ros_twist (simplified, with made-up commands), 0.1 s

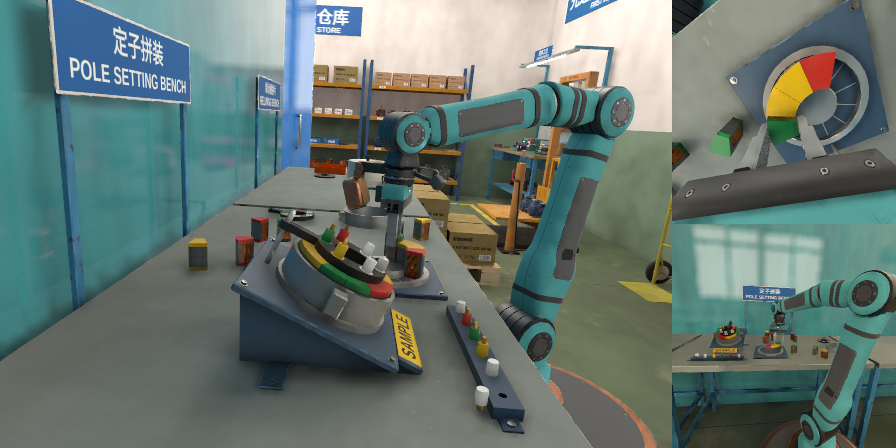R 356 276 72, 1 -1 -100, -6 100 -1, 37. Base. Camera 139 1194 321, 35 -91 -23, -93 -37 6

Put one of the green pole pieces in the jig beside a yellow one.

twist: {linear: {x: -0.004, y: 0.000, z: -0.008}, angular: {x: 0.00, y: 0.00, z: 0.00}}
gripper: {position: 0.026}
cmd_vel: {linear: {x: 0.000, y: 0.000}, angular: {z: 0.00}}
